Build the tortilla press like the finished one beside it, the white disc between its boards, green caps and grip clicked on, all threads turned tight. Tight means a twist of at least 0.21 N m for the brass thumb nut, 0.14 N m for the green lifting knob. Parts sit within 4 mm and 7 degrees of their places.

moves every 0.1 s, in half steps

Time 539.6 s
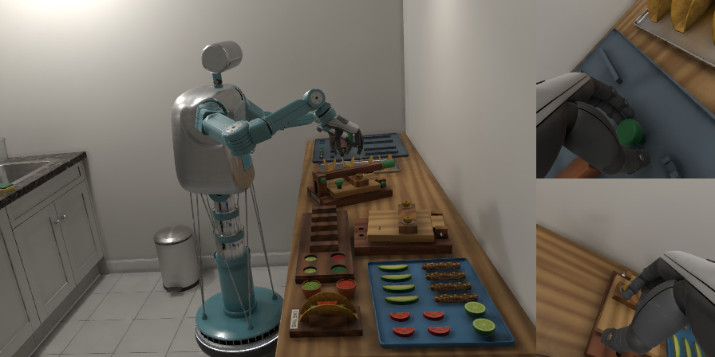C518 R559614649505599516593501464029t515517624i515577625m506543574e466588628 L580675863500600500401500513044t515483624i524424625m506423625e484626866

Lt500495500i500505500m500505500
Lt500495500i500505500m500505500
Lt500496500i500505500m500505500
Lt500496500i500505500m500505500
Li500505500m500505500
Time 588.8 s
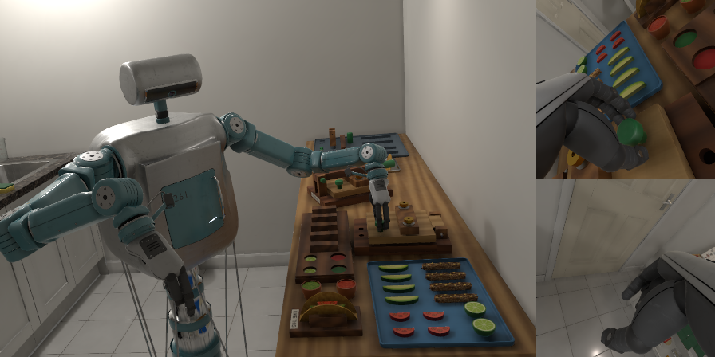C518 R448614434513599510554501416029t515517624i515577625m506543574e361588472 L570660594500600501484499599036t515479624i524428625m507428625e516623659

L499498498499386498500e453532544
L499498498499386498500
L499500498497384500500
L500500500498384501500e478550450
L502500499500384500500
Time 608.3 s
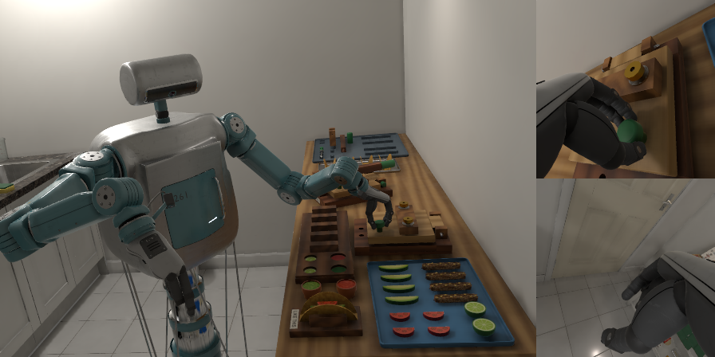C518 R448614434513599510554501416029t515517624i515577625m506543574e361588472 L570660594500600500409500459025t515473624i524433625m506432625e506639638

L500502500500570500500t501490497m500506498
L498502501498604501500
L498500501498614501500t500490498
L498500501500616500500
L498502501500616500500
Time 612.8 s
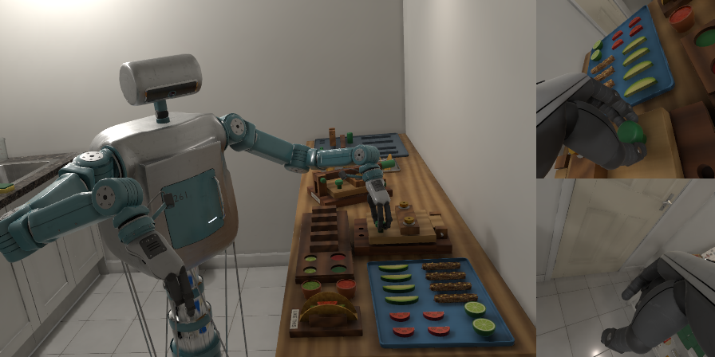C518 R448614434513599510554501416029t515517624i515577625m506543574e361588472 L570660594500600500475500597026t515474624i525435626m507430626e514621665

Lt501494498i499504498m500505498
Lt501490497i498505497m500507498
L501502502500518500500t501491498i499505498m500505499
L501502502500562500500i499506498m500505499
L501502502500598500500
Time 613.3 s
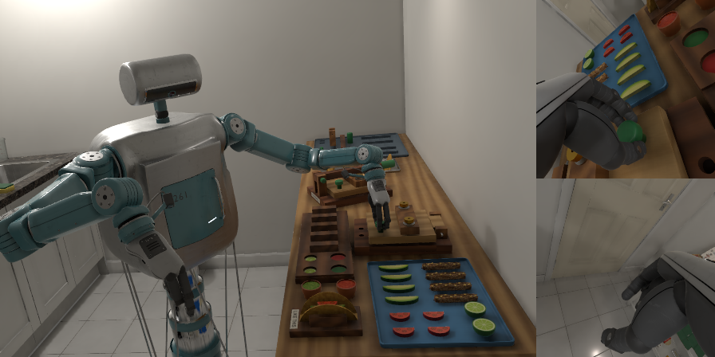C518 R448614434513599510554501416029t515517624i515577625m506543574e361588472 L570660594500600500494500600024t516473624i524434625m506432625e516620662

L503502500500614500500t500490498i499507499m500506499
L500500500500600500500t499489497i499508498m500506498
L502500499500558500500t497488497m500506498
L502500499t495488497m500506498
Lt495488497i499504499m500507498
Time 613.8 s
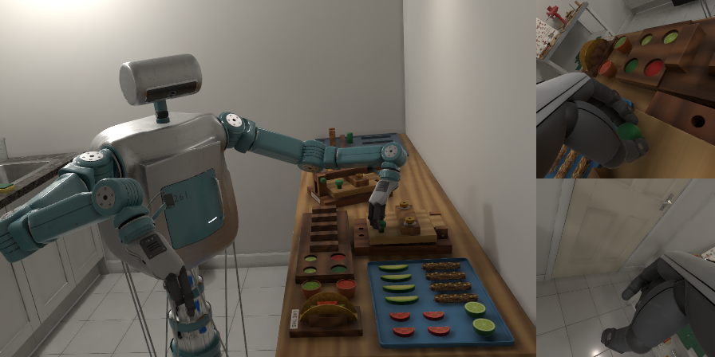C518 R448614434513599510554501416029t515517624i515577625m506543574e361588472 L569660594499600500557501582021t519471624i524438624m506433625e525614644

hold
Lt497493498i500502500m500505499
Lt500499500i500501500m500501500
Lt500501500i500499500m500499500
Lt500502500i500498500m500499500
Lt499502500i500498500m500498500
Lt499503500i500497500m500497500
Lt498507500i500491500m500494499
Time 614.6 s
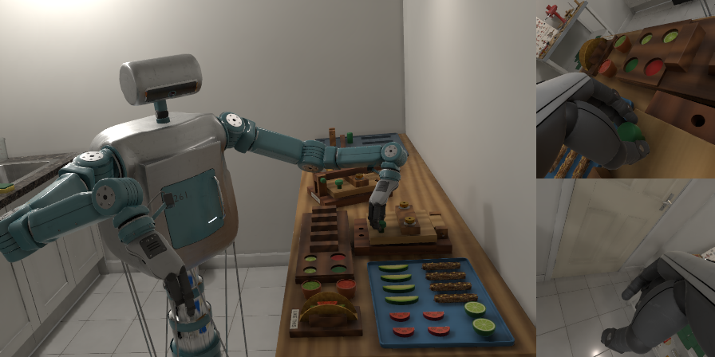C518 R448614434513599510554501416029t515517624i515577625m506543574e361588472 L570660594500600500557500582028t519475624i524435625m506429626e525614644

Lt497506500i500491500
Lm500497500
Lt498502500
L501500502500486500500
L501502502500448500500t499501500
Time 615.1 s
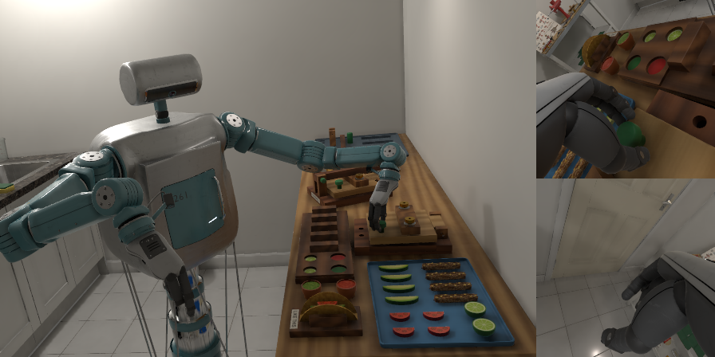C518 R448614434513599510554501416029t515517624i515577625m506543574e361588472 L570660594500600500549500587039t516480624i524426625m506425625e525615645

L500502503500416500500
L500500503500404500500e453530586
L498498501500402500500
L497500500500402500500
L499498498497418500500i500499500
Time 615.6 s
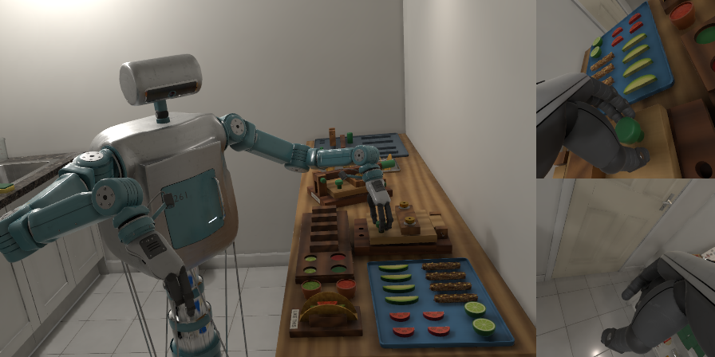C518 R448614434513599510554501416029t515517624i515577625m506543574e361588472 L570661594500600501466499594040t516481624i524426625m506425625e514621666

L500498500497454500500
hold
hold
hold
hold
L500500497
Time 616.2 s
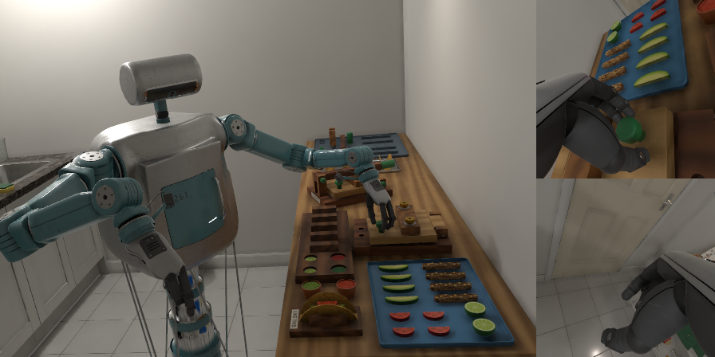C518 R448614434513599510554501416029t515517624i515577625m506543574e361588472 L570660594500600500454500589040t516481624i524425625m506425625e512621668

L502500493
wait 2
L500500500
hold
Lt499498500i500502500m500503500
Lt499495500i500504500m500505500
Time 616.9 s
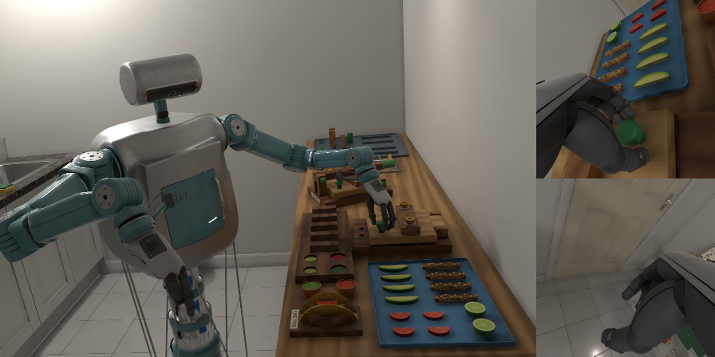C518 R448614434513599510554501416029t515517624i515577625m506543574e361588472 L570660593500600500454500589040t515481624i524426625m506426625e513622667

Lm500505500
Lt500496500i500504500m500505500
Lt500497500i500504500m500501500
Lt500497500i500504500
Lt500497500i500504500
Lt500496500i500499500
Lt500496500
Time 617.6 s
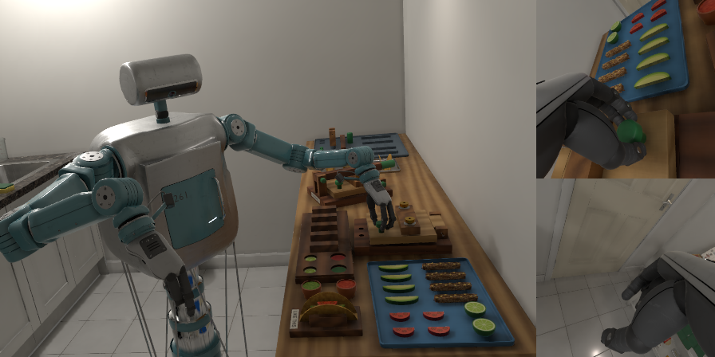C518 R448614434513599510554501416029t515517624i515577625m506543574e361588472 L570660593500600500454500589027t515473624i524431625m506429626e513622667

Lt500498500i499502500m500503499
Lt501491498i499506499m500507498
Lt501487496i499509498m500509497
Li499507498
Lt501486496i499508498
L500500500500506500500m499508498
L501500502500540500500
L503502500500576500500
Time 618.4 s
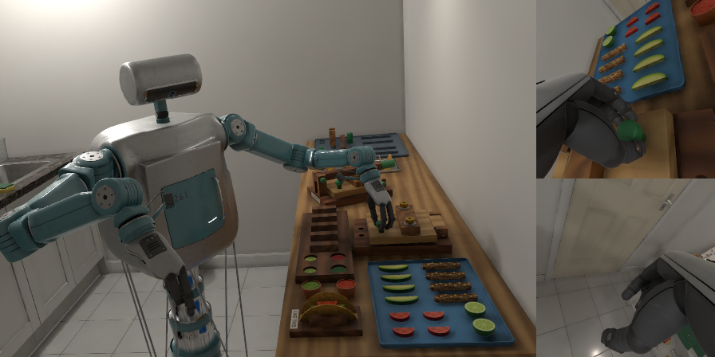C518 R448614434513599510554501416029t515517624i515577625m506543574e361588472 L570660593500600500465500594024t517471624i524433625m506432625e514621666

L504502499500596500500
L504500499500594500500t496484495
L503500497500560500500t494482494i499508498m501508497
L502500499500524500500t493481494i499509498
Lm501509497
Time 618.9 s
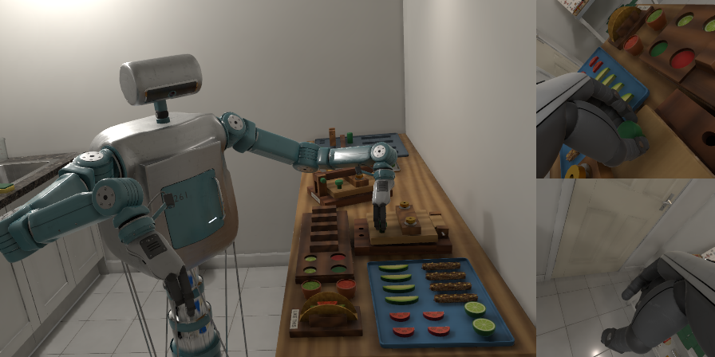C518 R448614434513599510554501416029t515517624i515577625m506543574e361588472 L570660593500600500525500597021t521470624i524435625m506433625e521618654

Lt492482494
Lt494486496i499505499m500507498
Lt498495499i500502500m500503500
Lt501500500i500499500m500499500
Lt500501500i500498500
Lt500502500i500497500m500498500
Lt499502500i500497500m500498500
Lt498506500i500494500m500494500
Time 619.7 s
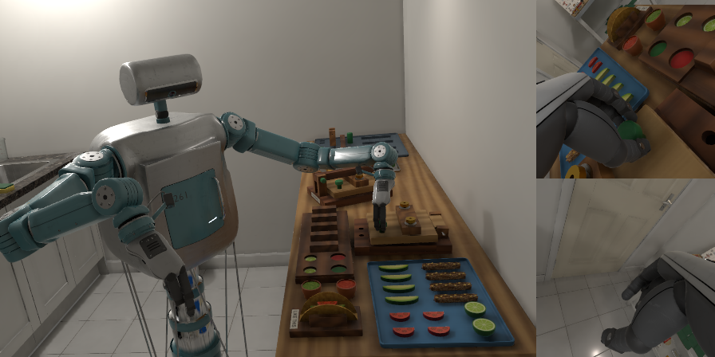C518 R448614434513599510554501416029t515517624i515577625m506543574e361588472 L571660593500600500526500597027t521473624i524432625m506429626e521618654

Lt496509500i500493500m500493500
Lt496508500m500496500
Lt496505500
Li499498500
hold
Lt499500500
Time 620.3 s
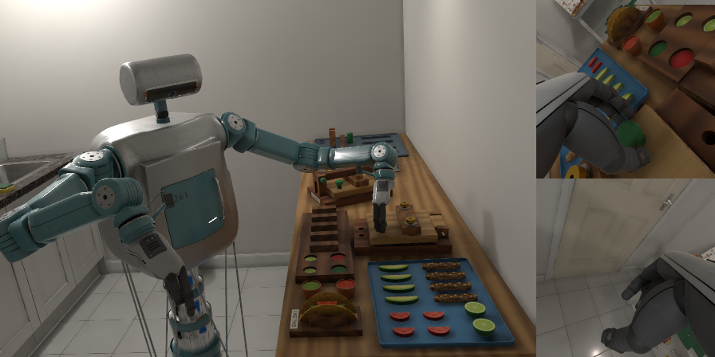C518 R448614434513599510554501416029t515517624i515577625m506543574e361588472 L571660593500600500526500597042t516482624i523425625m506424626e521618654

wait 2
L503500497t500498500m500501499
L505500496t500491499i500504500m500505499
Lt500498500i500501500m500501500
Lt500491498i500505499m500505499
Lt499503500i501500500m501499500
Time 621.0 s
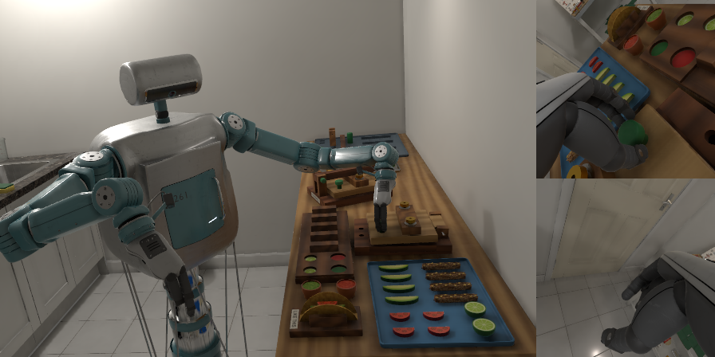C518 R448614434513599510554501416029t515517624i515577625m506543574e361588472 L571660593500600500526500597034t516477624i523427625m506427625e522618653

hold
Lt500504501i500501501m500501501
Li500504501m500504501
Li500505500
Li500506500m500505500
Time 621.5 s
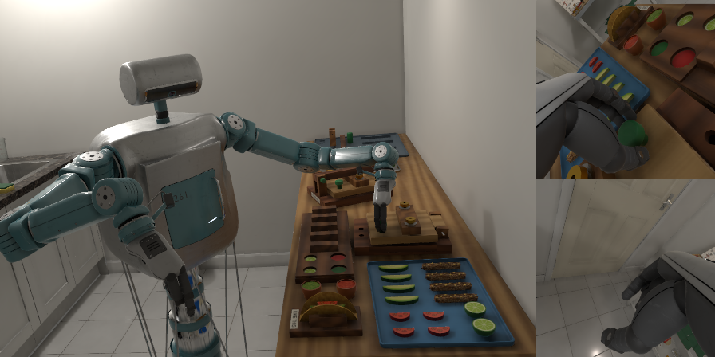C518 R448614434513599510554501416029t515517624i515577625m506543574e361588472 L571660593500600500526500597034t515480624i524431626m506431626e522618653

Li500507500m500506500
Li500506500m500506500
Lt500499500i500502500m500501500
Lt500494499i499503498m500502498
Lt500489498i499505498m500504498
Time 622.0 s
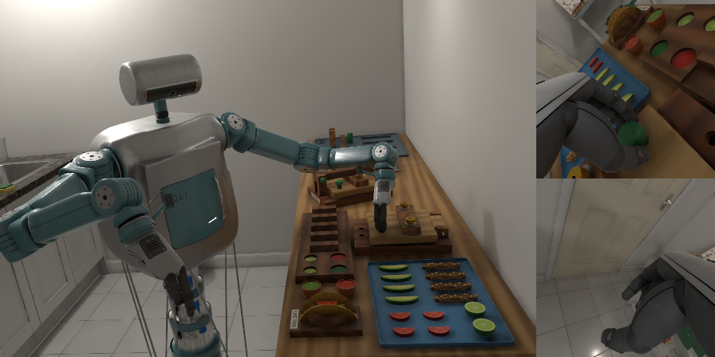C518 R448614434513599510554501416029t515517624i515577625m506543574e361588472 L571660592500600500526500597028t515478624i524435626m506434626e522618653

Lt501484497i498508498m500507497
Li499508498
L500500500t501486497i499509498m499508498
Li499510497m499508497
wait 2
L500498503
L498496504
L497496508
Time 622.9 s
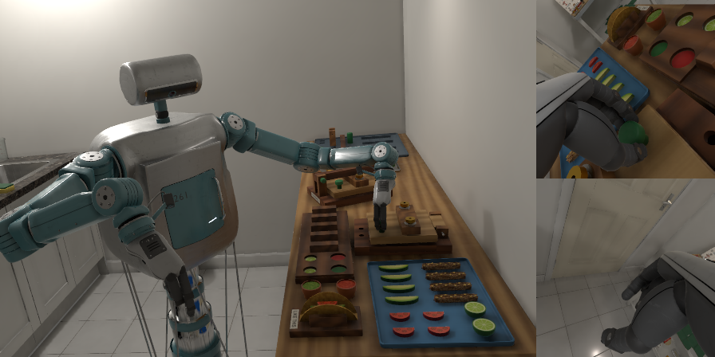C518 R448614434513599510554501416029t515517624i515577625m506543574e361588472 L571660593500600500526500597024t515475624i525437625m506436625e522618653

L495498510
L495500510
Lt502488497i498507498m500506498
L498502504t502490498i498506498m500505498
hold
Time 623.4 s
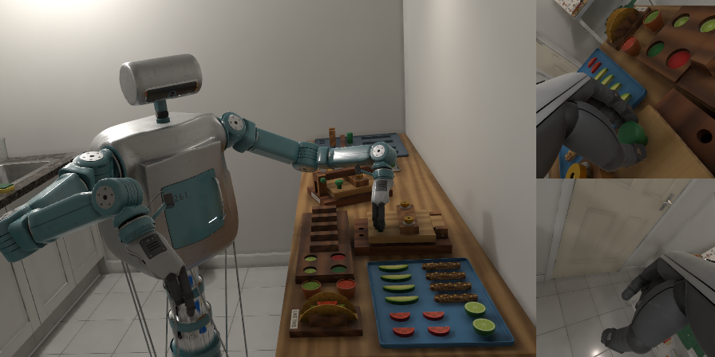C518 R448614434513599510554501416029t515517624i515577625m506543574e361588472 L570660595500600500526500597024t514475624i524436625m506435625e521618655

Lt503489498i499507498m500506498
Lt503487497i499508498m500507498
Lt502490498i499506498m500506498
Lt501497499i499502499m500502499
Lt500501500i500499500m500499500
Lt500501500i500499500m500499500
Lt500502500i500498500m500498500
Lt500503500i500498500m500498500
Lt500506500i499492500m500493500
Lt501505500i500490500m500490500
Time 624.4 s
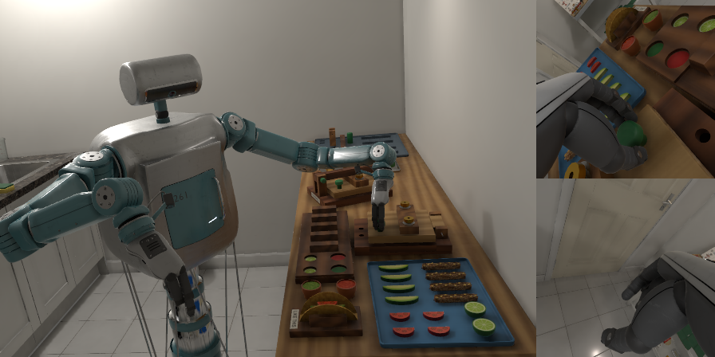C518 R448614434513599510554501416029t515517624i515577625m506543574e361588472 L570661595500600500526500597033t514479624i524432625m506431625e521618655

Lt501503500i500492500m500493500
Lm500497500
hold
hold
hold
L500480500
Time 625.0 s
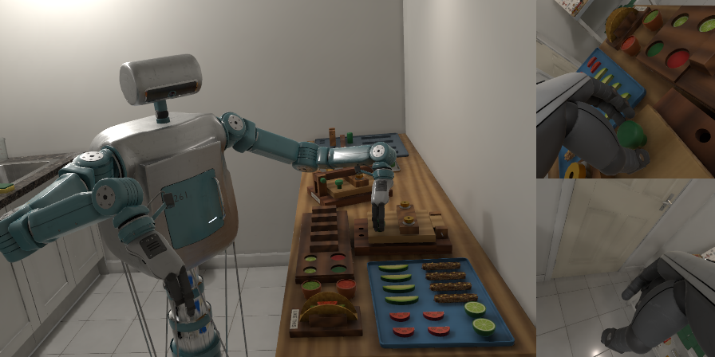C518 R448614434513599510554501416029t515517624i515577625m506543574e361588472 L570660595500600500526500597043t515482624i524424625m506424625e521618655

L497458497
L487440485
L474432470
L464426459
L459426456
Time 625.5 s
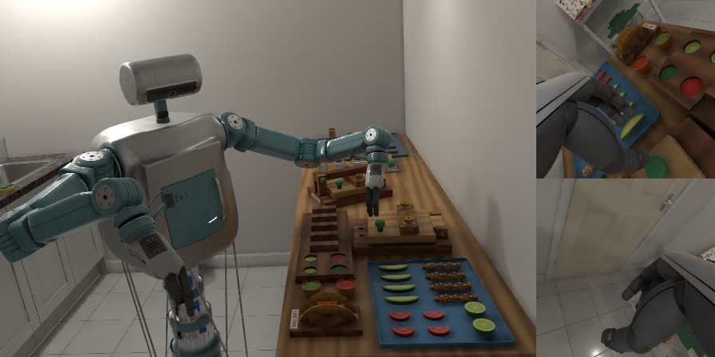C518 R448614434513599510554501416029t515517624i515577625m506543574e361588472 L564643588500600500525499597043t515482624i524424625m506424625e523614656

L460428458
L464434462
L474450470
L482466479
L491482489
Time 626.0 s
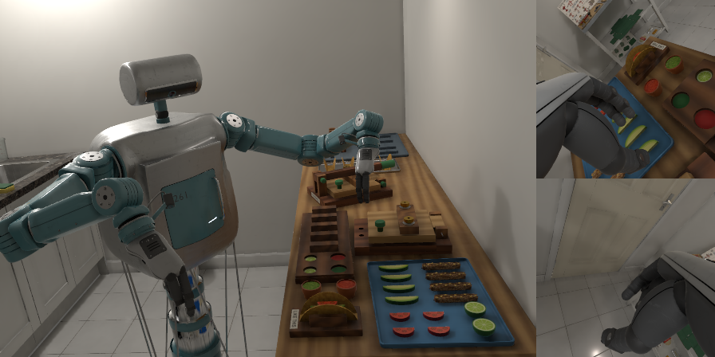C518 R448614434513599510554501416029t515517624i515577625m506543574e361588472 L557629580500600501525499597043t515482624i524424625m506424625e525611652

hold
L500500500
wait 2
B500503503
B501508507
B503513513
